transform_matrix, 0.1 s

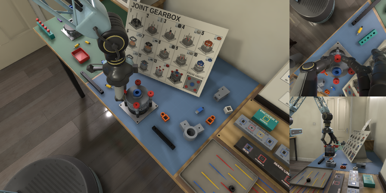R 604 -213 122, 0 0 -100, 84 55 -1, 17, tips 0 -22 175, 30 106 170, 0 19 177, -30 106 170. Camera 331 -525 746, 41 31 -86, 58 -82 -2
matrix: -0.545 0.838 -0.005 0.604 0.838 0.545 -0.003 -0.213 0.001 -0.006 -1.000 0.122; gripper: 0.017; thumb: 0.000 -0.022 0.175; index: 0.030 0.106 0.170; middle: 0.000 0.019 0.177; ring: -0.030 0.106 0.170

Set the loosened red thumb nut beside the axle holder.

matrix: -0.545 0.838 -0.005 0.604 0.838 0.545 -0.003 -0.213 0.000 -0.005 -1.000 0.123; gripper: 0.002; thumb: 0.000 -0.010 0.171; index: 0.030 0.098 0.175; middle: 0.000 0.001 0.170; ring: -0.030 0.098 0.175
